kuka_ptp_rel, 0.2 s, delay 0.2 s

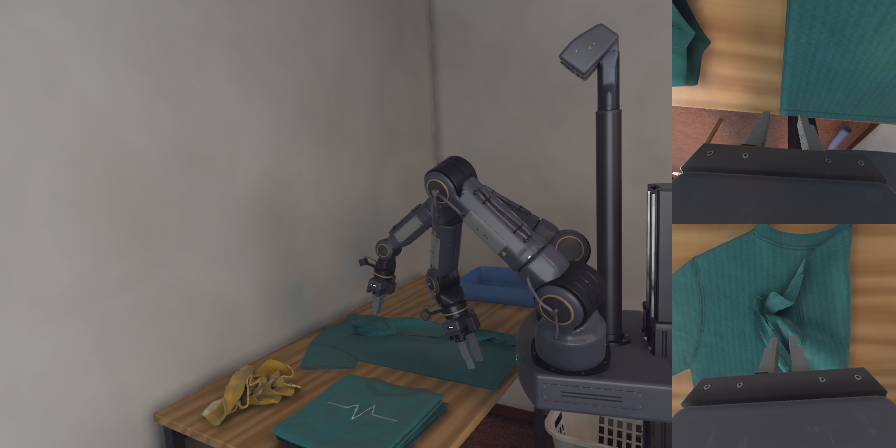R joints -10 58 -32 71 9 36 -1, 646 -280 846, 27 -5 -96, -20 -98 -1, 15. L joints -26 51 5 114 -20 46 37, 284 28 831, -33 8 -94, -24 -97 0, 40. Torso joints 515. Base. Camera 88 1336 1404, 38 -91 -15, -92 -38 -8

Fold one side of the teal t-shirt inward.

R: PTP_REL {A1 1.95, A2 1.26, A3 3.51, A4 -2.63, A5 -0.70, A6 -1.25, A7 -5.60}
R: GRIP(26.0)
